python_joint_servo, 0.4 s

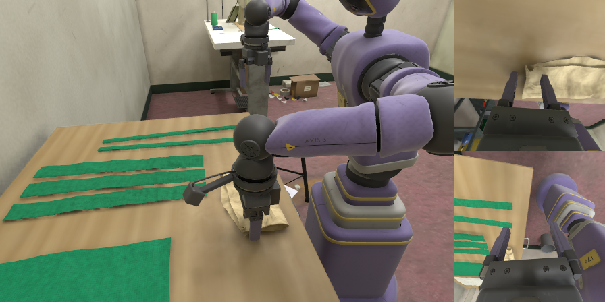R joints 141 43 -108 115 -61 87 -48, 339 -110 133, 0 0 -100, -91 -42 0, 68. L joints -26 109 27 99 106 -74 28, 365 335 26, 1 -4 -100, 19 -98 4, 39. Torso joints 179. Camera 387 685 401, 4 -84 -54, -100 -3 -3
right.servo_j([2.453, 0.748, -1.885, 2.008, -1.070, 1.518, -0.831])
right.gripper.move(0.068)
left.servo_j([-0.455, 1.909, 0.479, 1.727, 1.843, -1.298, 0.494])
left.gripper.move(0.039)
torso.move(0.179)

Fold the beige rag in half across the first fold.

right.servo_j([2.452, 0.748, -1.885, 2.007, -1.070, 1.518, -0.832])
left.servo_j([-0.500, 1.908, 0.467, 1.729, 1.826, -1.243, 0.495])
